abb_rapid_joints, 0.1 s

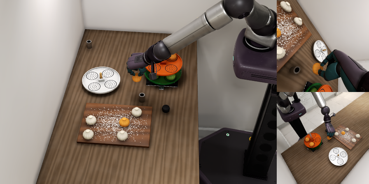R joints -63 51 -39 99 -26 16 52, 560 205 129, 4 -37 -93, 99 10 1, 3, tips 15 33 124, 16 59 126, 6 44 69, -10 41 61, -21 40 55. Torso joints 816. Base. Camera 235 1464 1309, 17 -69 -71, -97 -24 0
MoveAbsJ [-62.5,51.3,-39.2,98.8,-25.8,16.0,52.0], vmax, fine, tool0;
g_MoveTo 3.3;
Set_thumb [15.4,33.3,124.3];
Set_index [15.9,59.1,125.6];
Set_middle [6.4,44.1,68.9];
Set_ring [-10.2,40.9,60.8];
Set_little [-21.3,40.2,55.5];
Set_torso [815.6];
Set_base [0.0,0.0,0.0];

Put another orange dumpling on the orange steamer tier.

MoveAbsJ [-64.8,48.2,-43.5,105.3,-23.8,19.3,55.7], vmax, fine, tool0;
g_MoveTo 0.0;
Set_thumb [15.8,37.5,123.2];
Set_index [16.0,55.8,124.7];
Set_middle [6.3,43.9,69.0];
Set_ring [-10.4,41.1,60.5];
Set_little [-20.8,40.2,55.6];
Set_base [-0.1,0.2,0.0];
